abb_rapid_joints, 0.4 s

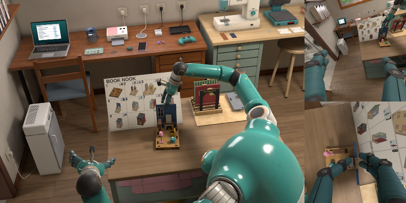R joints 79 73 -47 95 -94 84 -81, 567 -288 1050, 34 14 -93, 50 -86 5, 17, tips 0 -18 146, 12 16 147, -12 16 147. L joints 38 78 27 99 -68 82 -124, 464 361 1271, 62 -66 -43, -78 -56 -26, 126, tips 0 75 145, 12 -74 147, -12 -74 147. Torso joints 469. Base. Camera -247 941 2152, 47 -65 -59, -83 -55 -7
T_ROB_R: MoveAbsJ [79.2,72.5,-47.0,94.6,-93.7,84.0,-81.0], vmax, fine, tool0;
T_ROB_R: g_MoveTo 16.9;
T_ROB_R: Set_thumb [0.0,-17.6,145.6];
T_ROB_R: Set_index [11.5,16.2,146.9];
T_ROB_R: Set_middle [-11.5,16.5,146.7];
T_ROB_L: MoveAbsJ [38.0,77.9,27.2,99.4,-68.3,81.7,-123.7], vmax, fine, tool0;
T_ROB_L: g_MoveTo 126.1;
T_ROB_L: Set_thumb [0.0,75.1,145.4];
T_ROB_L: Set_index [11.5,-74.1,146.5];
T_ROB_L: Set_middle [-11.5,-74.1,146.5];
Set_torso [469.2];
Set_base [0.0,0.0,0.0];

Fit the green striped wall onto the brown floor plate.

T_ROB_R: MoveAbsJ [82.4,76.6,-46.2,90.3,-87.9,93.5,-88.6], vmax, fine, tool0;
T_ROB_R: g_MoveTo 17.5;
T_ROB_R: Set_thumb [0.0,-17.9,145.6];
T_ROB_R: Set_index [11.5,16.4,146.9];
T_ROB_R: Set_middle [-11.5,16.7,146.6];
T_ROB_L: MoveAbsJ [38.1,77.9,27.1,99.4,-68.3,81.6,-123.7], vmax, fine, tool0;
